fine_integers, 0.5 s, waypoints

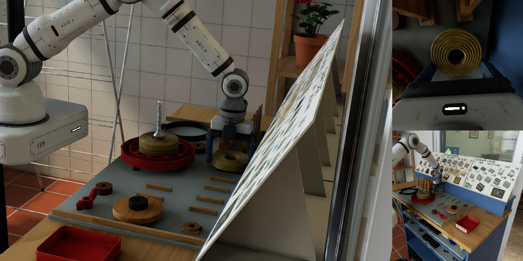R 642 186 43, 1 1 -100, 99 15 1, 106. Base. Camera 1110 -1098 604, -39 86 -33, 90 43 6
64232,18577,4291,20501,23784,125,10604,0,0,0

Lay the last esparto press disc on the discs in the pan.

64051,18492,5891,20395,23827,90,9200,-19,1,0
